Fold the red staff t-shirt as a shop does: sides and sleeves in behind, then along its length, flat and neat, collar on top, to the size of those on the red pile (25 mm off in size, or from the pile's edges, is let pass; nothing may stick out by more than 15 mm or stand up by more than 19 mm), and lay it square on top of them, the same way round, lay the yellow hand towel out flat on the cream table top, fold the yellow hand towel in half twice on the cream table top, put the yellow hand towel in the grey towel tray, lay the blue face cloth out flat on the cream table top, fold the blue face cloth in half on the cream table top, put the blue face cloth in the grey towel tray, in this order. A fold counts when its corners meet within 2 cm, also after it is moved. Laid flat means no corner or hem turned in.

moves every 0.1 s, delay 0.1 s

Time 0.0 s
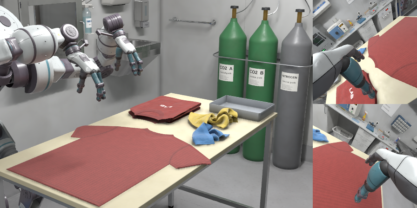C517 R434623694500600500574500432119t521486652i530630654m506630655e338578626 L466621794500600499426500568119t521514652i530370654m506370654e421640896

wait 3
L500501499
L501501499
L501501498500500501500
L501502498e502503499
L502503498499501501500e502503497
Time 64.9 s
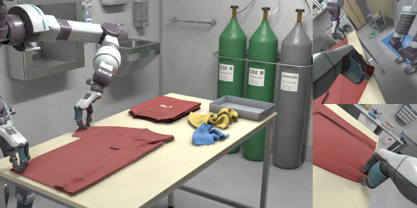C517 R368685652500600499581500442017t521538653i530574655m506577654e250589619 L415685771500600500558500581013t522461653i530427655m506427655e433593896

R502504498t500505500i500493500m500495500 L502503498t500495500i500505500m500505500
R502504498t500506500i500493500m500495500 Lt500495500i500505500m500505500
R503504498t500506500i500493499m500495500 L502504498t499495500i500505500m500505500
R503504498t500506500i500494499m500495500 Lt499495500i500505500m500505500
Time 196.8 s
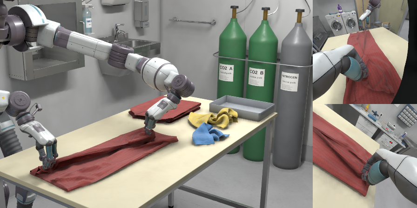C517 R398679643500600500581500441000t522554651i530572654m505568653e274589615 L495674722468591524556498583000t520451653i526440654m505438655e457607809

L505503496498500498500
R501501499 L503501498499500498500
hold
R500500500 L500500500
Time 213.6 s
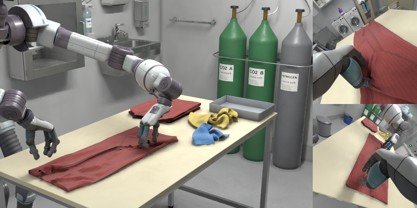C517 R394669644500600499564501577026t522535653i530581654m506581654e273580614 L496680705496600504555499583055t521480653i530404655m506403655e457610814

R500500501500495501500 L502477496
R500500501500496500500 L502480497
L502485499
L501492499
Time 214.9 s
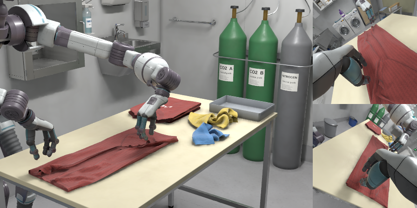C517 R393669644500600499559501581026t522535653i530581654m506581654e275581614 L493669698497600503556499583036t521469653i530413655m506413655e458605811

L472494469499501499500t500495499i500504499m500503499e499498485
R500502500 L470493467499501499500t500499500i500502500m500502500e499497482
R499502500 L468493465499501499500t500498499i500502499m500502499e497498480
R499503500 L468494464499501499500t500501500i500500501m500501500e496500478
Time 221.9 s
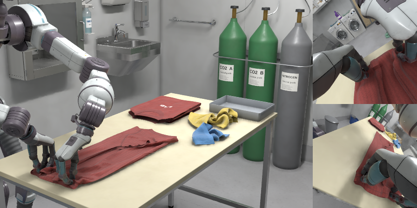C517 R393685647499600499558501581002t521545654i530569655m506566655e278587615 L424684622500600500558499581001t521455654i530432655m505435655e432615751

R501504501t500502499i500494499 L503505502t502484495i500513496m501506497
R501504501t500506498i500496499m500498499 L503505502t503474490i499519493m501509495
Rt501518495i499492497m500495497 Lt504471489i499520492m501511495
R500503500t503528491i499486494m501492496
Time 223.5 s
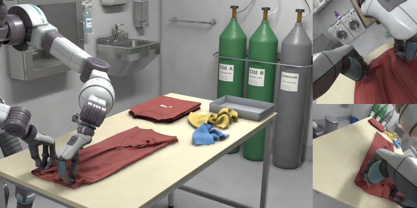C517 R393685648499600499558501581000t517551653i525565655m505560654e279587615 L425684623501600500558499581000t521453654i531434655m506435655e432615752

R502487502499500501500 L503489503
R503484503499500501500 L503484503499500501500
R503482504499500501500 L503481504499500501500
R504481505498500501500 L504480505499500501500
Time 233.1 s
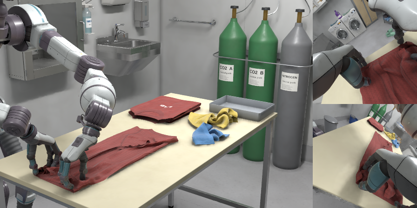C517 R394683645500600499558501581052t522522653i530593655m506594654e279587615 L430683617501600501558499581050t521478653i530408654m505407654e427611743

R500499499 L500499500
R500499499 L499499500
R500498500 L499498500
R500497500 L500497501
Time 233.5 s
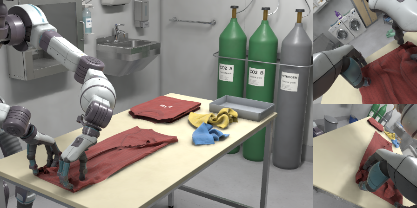C517 R394683644500600499558501581050t522523653i530593655m506594654e279587615 L430683617500600501558499581050t521477653i530407654m505407654e427611743

R501495500 L501495502
R502492500 L501492502
R503490501 L501490503
R503489501 L501489503
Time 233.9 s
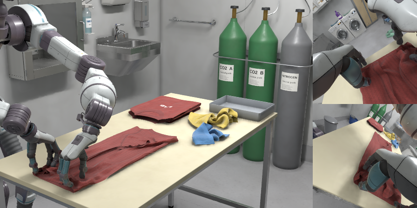C517 R394681644500600499559501581050t522523653i530593655m506594654e278586615 L430681617500600501558499581050t521477653i530407654m505407654e428611744

R502490501 L502490503
R502492501 L501492502
R501495500 L501494501
R501497500
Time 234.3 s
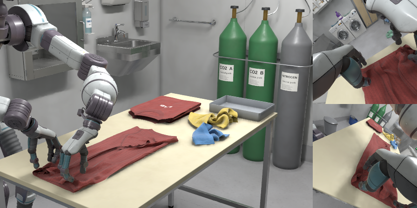C517 R395677645500600499558501581050t522523653i530593655m506594654e278585614 L431677618500600501558499581050t521477653i530407654m505407654e430609746

L500499500
hold
hold
R504501507 L505501508e507498508
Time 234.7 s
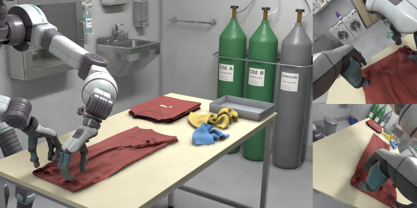C517 R395676645500600499558501581050t522523653i530593655m506594654e278585614 L431676618500600501558499581050t521477653i530407654m505407654e431609747

R507502514 L510503515e513499515
R509503518e513499500 L513504518
R509504517 L511506517500500500500
R506507510500499500500 L506508510
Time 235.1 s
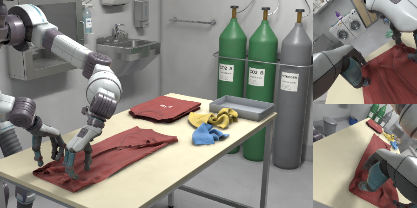C517 R399677650499600499558501581050t522523653i530593655m506594654e282585614 L435677625500600501558499581050t521477653i530407654m505407654e435609752

R500513503 L500512503
R497513497 L498512498
R497511496 L498509497
R497506495 L496506496
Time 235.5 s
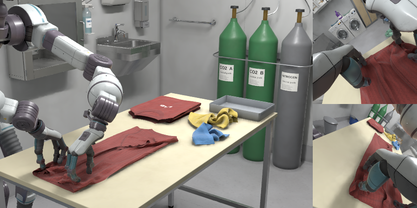C517 R399682651499600499558501582050t522523653i530593655m506594654e284587615 L435682626501600501558499581050t521477653i530407654m505407654e435611754

R496502493 L494502494
R494500488 L492500490
R492501484 L489501486
R492500481e492496499 L487501483
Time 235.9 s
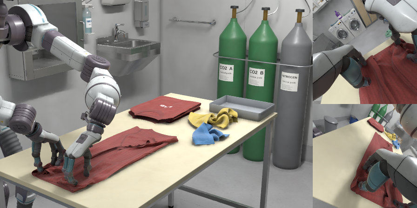C517 R397683648499600499558501582050t522523653i530593655m506594654e282588615 L433682622500600501558499581050t521477653i530407654m505407654e433612751

R491500479 L486500482
R491500477 L486499482
R490500477 L485499481
R490500478 L485501481e482494479
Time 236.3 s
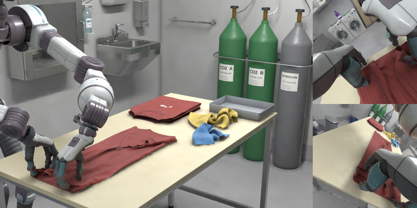C517 R392683637500600499558501582051t522523653i530594655m506594654e277587615 L426683614500600501558499581050t521477653i530407654m505407654e425612741

R491500479 L486501482
R492501481i500499500 L489499484
R493501485 L491501487
R496500489 L494500490
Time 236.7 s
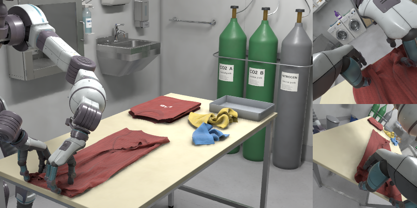C517 R389683630499600500558501582051t522523653i530594655m506594654e275588615 L421683607500600501558499581050t521477653i530407654m505407654e419610735

R498498493 L496498494
R499493498 L498493498
R500487501i500499500e498491499 L501487500
R501484503 L503484502
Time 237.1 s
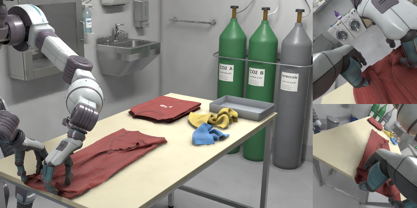C517 R388681627500600499558501582051t522523653i530593655m506594654e273587615 L419681605501600501558499581050t521477653i530407654m505407654e416609732

R501484505 L504485503
R503490508 L505491506
R505496512 L508496509
R508499517 L512499514e517499515
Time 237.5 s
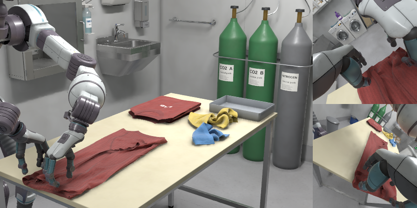C517 R389675630499600499558501582050t522523653i530593655m506594654e273584615 L421676607501600501558499581050t521477653i530407654m505407654e420607734

R511499521 L515499518e520496518
R512498524 L516498520e520497519
R511498522 L514498518e517499518
R507500517 L511500514
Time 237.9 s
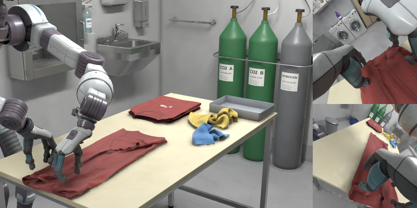C517 R394675639499600499558501582050t522523653i530593655m506594654e276584614 L427675614501600500558499581050t521477653i530407654m505407654e428606742

R505500511 L507500509
R503500505 L503500505
R501500502
hold
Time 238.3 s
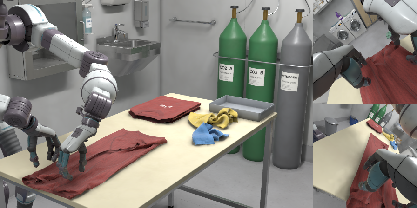C517 R395675643499600499558501582050t522523653i530593655m506594654e278584614 L430675618501600500558499581050t521477653i530407654m505407654e432606746

hold
R500500499t500502500i500498500m500498500 L502500504500498500500t500501500i500498500m500498500
R500500499499500501500t500505500i500495500m500495500 L504499508500496500500t500505500i500495500m500495500
R501501499498500502500t500508500i500492500m500492500 L507497515500493500500t500508500i500492500m500492500
R502500498497500502500t500510500i500490500m500490500 L508496521500490500500t500511500i500490500m500490500
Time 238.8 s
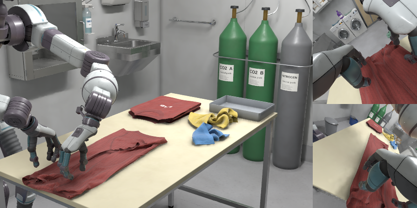C517 R395675643499600499558502582046t522524653i530590655m506592654e279584614 L431675620501600501556499583054t521479653i530405654m505405654e434606749

R502500497497501502500t500511500i500495500m500490500 L510496527500487500500t500511500i500490500m500490500
R501500497497501502500t500504500i500494500m500495500e506493499 L510495530500486501500t500507500e527492541
R501501496496500503500t500503500m500496500 L510495532500485501500e525491542
R502501496495500503500t500502499i500497499m500499499 L511496532500484501500e522490541
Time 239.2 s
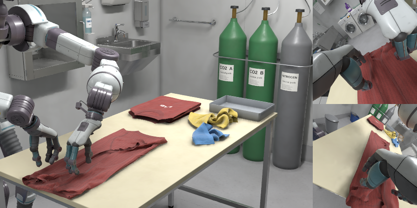C517 R396675642496600495558507581025t522536653i530581655m506580655e281583614 L435673630501600501540499592078t521491653i530393654m505393654e444604764

R502502496495500503500t500509498i500494498m500496499 L511496531500484501500
R501502496496500504500t499501500i500499500m500499500 L510498531500484500500
R502501496496500503500t500503499i500498500m500499500 L509499529500485500500
R502501496495500503500t500497501i500502501m500501501 L508500528500485500500
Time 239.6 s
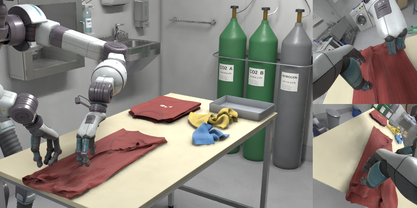C517 R396676640491599488558515580015t522541652i530576654m506577654e285580614 L439671644500600500516500599079t521492653i530392654m505392654e453600781

R501502496495500503500t500498501 L507502527500484500500e509496528
R501502497496500503500 L507504527501484500500e507497526
R501502498497500502500i500501500 L507505527501484500500e505501525
R501502498498500501500 L506506525501485500500e504504524
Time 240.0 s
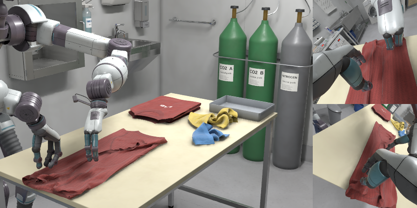C517 R397677638486597482557523579019t521538653i530577654m506578655e288579614 L443672656500600500493500600079t521492653i530392654m505392654e457599794

R500502498499500501500 L505508523501486500500e502506520
R500503499499500501500 L504509520500488500500e501507517
R501504499 L503509514500491500500
R500506500 L502511509501494500500
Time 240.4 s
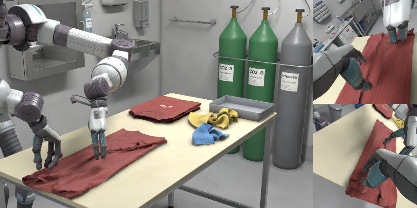C517 R397677637485597479556526578020t521538653i530578654m506578655e290578614 L445675666500600500472500596079t521492653i530392654m505392654e458601803

R500505500 L501511505
R500506500 L500513502
R500505500 L500512500
R500504500 L500509499
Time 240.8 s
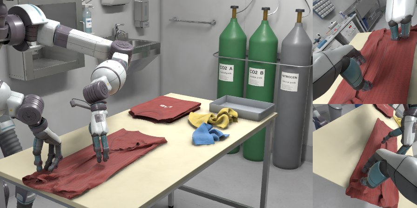C517 R397680637485597479556526578020t521538653i530578654m506578655e290580614 L445680669500600501467499594079t521492653i530392654m505392654e457605805

L500505500
hold
hold
hold
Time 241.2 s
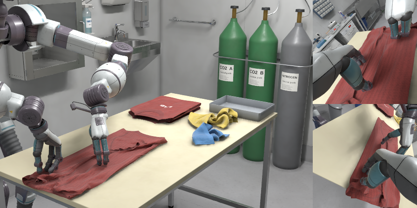C517 R397681637485597479556526578020t521538653i530578654m506578655e291580614 L446683669500600501467499594079t521492653i530392654m505392654e457606805

L500501500
L500502500
L500504500
L500505500
L500505500
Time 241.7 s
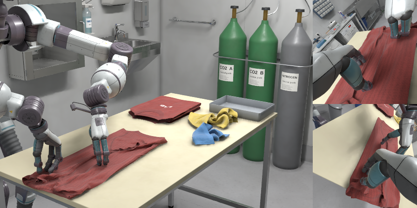C517 R397681637485597479556526578020t521538653i530578654m506578655e290580614 L445683669500600501467499594079t521492653i530392654m505392654e457606805

L500505500
L500505500
L500505500
Li500500501m501500501
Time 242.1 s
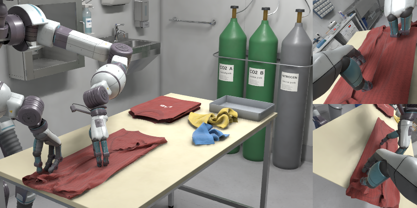C517 R397681637485597479556526578020t521538653i530578654m506578655e290580614 L445685669500600501467499594080t521492653i530392654m505392654e457607805

L500505500
Lt501500500m501499501
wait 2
R501501500 Li500499500
R501503499
R500504499
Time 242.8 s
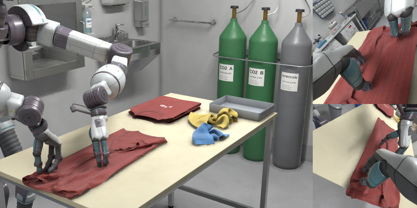C517 R397681637485597479556526578020t521538653i530578654m506578655e291580614 L445685669501600500467500594080t521493653i530393655m506392654e457608805

R500503499 Lm500498501
Lt500499501i500498500
R501501500
hold
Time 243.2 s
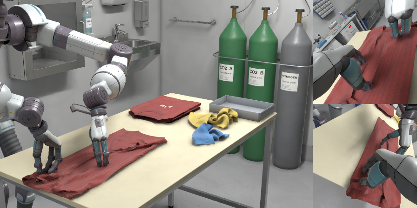C517 R397682637485597479556526578020t521538653i530578654m506578655e291581614 L445685669501600500467500594080t521493653i530392655m506392654e457608805

Lt501500500m500499501
R499501497 Lt500496500i500502500m500502500
R498501493 Lt501490500i500506500m500504500
R496501490 Lt501486500i500509500m500505500
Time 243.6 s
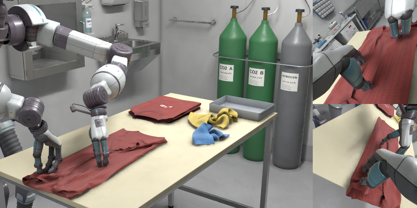C517 R397682637485597479556526578020t521538653i530578654m506578655e291581614 L445685669501600500467500594079t521492654i530392655m506393655e457608805

R496501489 Lt501490500i500508500m500505500
R496501489 Lt500495499m500505500
R496501489 Li500505500m500505500
R496501489 Lm500504500
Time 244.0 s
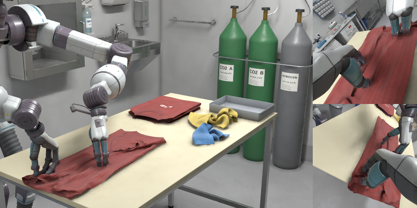C517 R395683632485597479556526578020t521538653i530578654m506578655e288582614 L445685669501600500467500594063t522481654i530398655m506398654e457608805

R496501489 Lt500500499m500504500
R496501490
R496501490
R496500490m500500499 L500506502t500500501
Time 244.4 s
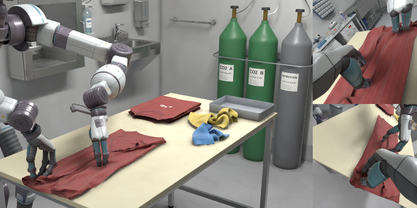C517 R393683628485597479556526578020t521538653i530578654m506578655e286582614 L445685669501600500467500594060t522481652i530400655m506402654e457608805

R496499490 Lt500501501
R496500490
R496500489
R496499489
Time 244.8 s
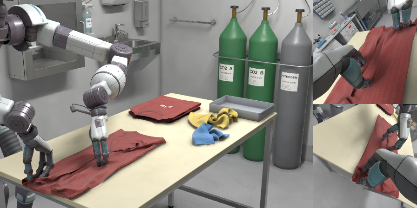C517 R391682624485597479556526579020t521538653i530578654m506579654e284582614 L445685669501600500467500594060t522482653i530400655m506402654e457608805

R496499490
R496500490
R497500490m500499501
R498500492
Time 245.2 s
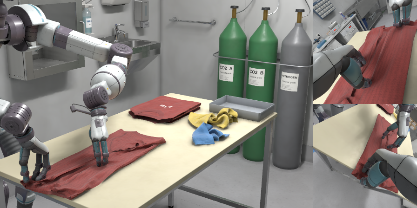C517 R389682619485597479556526579020t521538653i530578654m506579654e282583614 L445685669501600500467500594060t522482653i530400655m506402654e456608805

R499501496
hold
Rm500498499
hold
R500500499
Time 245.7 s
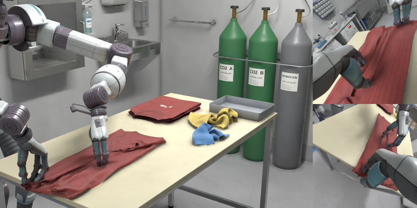C517 R388682618485597479556526579021t521538653i530578654m506579655e282583614 L445685669500600500467500594060t522482653i530400655m506402654e456608805

R502497498m500498499
R504493498
R506488498m500497499
R509485497m499500500
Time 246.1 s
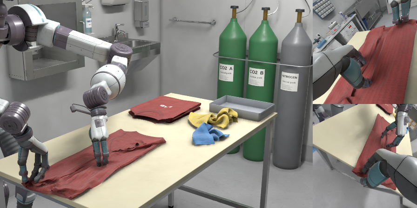C517 R389680617485597479556526578020t521538653i530578654m506577654e282582614 L445685669501600500467500594060t522482653i530400655m506402654e457608805

R511487496m500501500
R512491496
R515495496
R519499497e518497501
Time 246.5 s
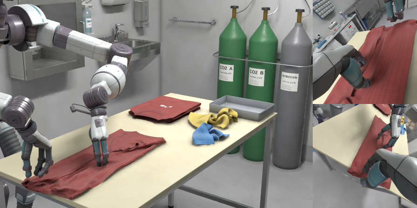C517 R394675615485597479556526578020t521538653i530578654m506578654e285581614 L445685669501600500467500594060t522482653i530400655m506402654e456608805

R525502499
R529502498499500500500
R532503499
R534503500
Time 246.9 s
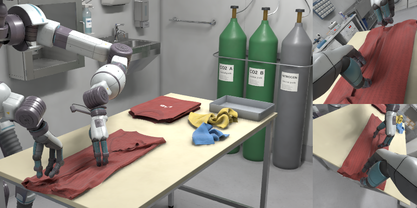C517 R405675615485597479556526578020t521538653i530578654m506578654e295581615 L445685669501600500467500594060t522482653i530400655m506402654e456608805

R535503501e535503506
R534503501e534502507
R531503501e530504508
R526503501e526504507
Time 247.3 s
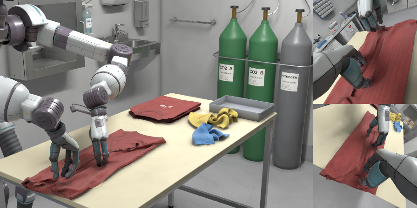C517 R421676615485597479556526578020t521538653i530578654m506578654e313584619 L445685669501600500467500594060t522482653i530400655m506402654e457608805

R519503500 L500506501
R512502500
R507500500
hold
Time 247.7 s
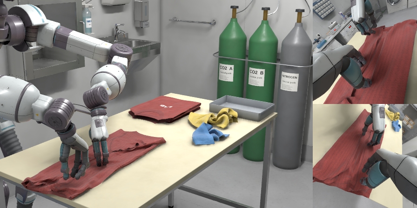C517 R427677615485597479556526578020t521538653i530578654m506578654e319585620 L445685669501600500467500594060t522482653i530401655m506403654e457608805

hold
hold
R501503500
R501506500
R501510500
